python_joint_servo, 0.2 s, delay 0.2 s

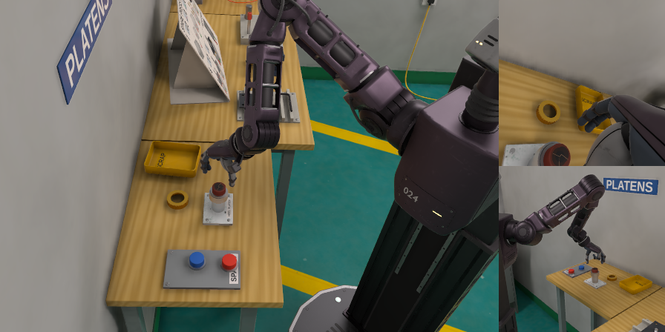R joints -24 130 -13 137 -122 65 -32, 328 -394 979, 0 0 -100, 24 -97 0, 63, tips 12 1 105, 20 77 105, 6 77 105, -8 34 56, -18 33 50. Torso joints 691. Base. Camera 794 210 1758, -49 -52 -70, -77 64 6
arm.servo_j([-0.412, 2.265, -0.227, 2.390, -2.130, 1.134, -0.551])
arm.gripper.move(0.063)
arm.move_thumb(0.012, 0.001, 0.105)
arm.move_index(0.020, 0.077, 0.105)
arm.move_middle(0.006, 0.077, 0.105)
arm.move_ring(-0.008, 0.034, 0.056)
arm.move_little(-0.018, 0.033, 0.050)
torso.move(0.691)
base.move(0.000, 0.000, 0.000)

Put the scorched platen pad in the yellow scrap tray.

arm.servo_j([-0.573, 2.212, -0.170, 2.362, -2.239, 1.160, -0.464])
arm.gripper.move(0.047)
arm.move_thumb(0.012, 0.009, 0.105)
arm.move_index(0.020, 0.068, 0.105)
arm.move_middle(0.006, 0.068, 0.105)
